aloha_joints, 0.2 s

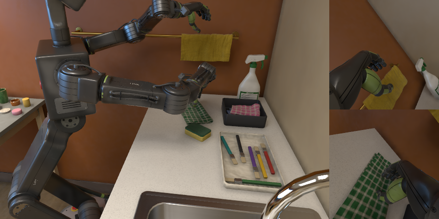R joints 80 25 -80 68 102 -63 -41, 570 -44 958, -1 0 -100, 20 98 0, 41, tips 16 22 124, 21 77 125, 4 80 125, -12 82 122, -28 84 109. L joints 102 -3 -64 79 13 -104 65, 595 -41 1327, 65 16 -74, -72 -18 -67, 52, tips 15 -14 124, 21 -80 125, 4 -81 125, -12 -81 122, -27 -82 109. Torso joints 440. Base. Camera 30 -1000 1483, 33 82 -46, 93 -37 0
[1.772, -0.056, -1.122, 1.372, 0.219, -1.811, 1.140, 0.54, 0.015, -0.014, 0.124, 0.021, -0.080, 0.125, 0.004, -0.081, 0.125, -0.012, -0.081, 0.122, -0.027, -0.082, 0.109, 1.392, 0.428, -1.393, 1.194, 1.789, -1.094, -0.712, 0.43, 0.016, 0.022, 0.124, 0.021, 0.077, 0.125, 0.004, 0.080, 0.125, -0.012, 0.082, 0.122, -0.028, 0.084, 0.109, 0.440, 0.000, 0.000, 0.000]

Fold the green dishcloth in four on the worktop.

[1.772, -0.055, -1.122, 1.372, 0.219, -1.811, 1.141, 0.54, 0.015, -0.013, 0.124, 0.021, -0.080, 0.125, 0.004, -0.081, 0.125, -0.012, -0.081, 0.122, -0.027, -0.083, 0.109, 1.372, 0.422, -1.393, 1.180, 1.781, -1.080, -0.729, 0.57, 0.015, 0.012, 0.124, 0.021, 0.082, 0.125, 0.004, 0.082, 0.126, -0.012, 0.082, 0.122, -0.028, 0.084, 0.109, 0.440, 0.000, 0.000, 0.000]
